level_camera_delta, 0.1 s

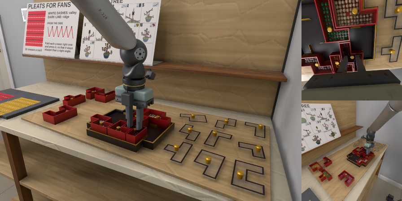R -47 282 568, 0 100 0, 87 0 -49, 24. Base. Camera 346, 0 33 94, 100 -1 0

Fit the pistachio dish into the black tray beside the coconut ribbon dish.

R484477516500500500500
